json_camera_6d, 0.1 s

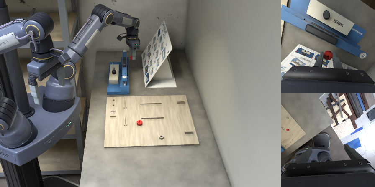R -294 -9 1106, -1 83 56, -45 50 -74, 110. L -50 -230 2116, 0 83 56, -40 -51 76, 29. Base. Camera 1138, 0 -83 -56
{"right": {"position": [-0.294, -0.009, 1.106], "rotation": [0.893, 0.258, -0.369, -0.450, 0.502, -0.739], "gripper": 0.110}, "left": {"position": [-0.050, -0.230, 2.116], "rotation": [-0.915, 0.222, -0.336, -0.403, -0.513, 0.758], "gripper": 0.029}, "base": [0.000, 0.000, 0.000]}

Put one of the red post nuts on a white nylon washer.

{"right": {"position": [-0.294, -0.009, 1.106], "rotation": [0.893, 0.257, -0.370, -0.450, 0.502, -0.739], "gripper": 0.110}, "left": {"position": [-0.076, -0.275, 2.158], "rotation": [-0.758, 0.366, -0.540, -0.653, -0.431, 0.623], "gripper": 0.020}, "base": [0.000, 0.000, 0.000]}
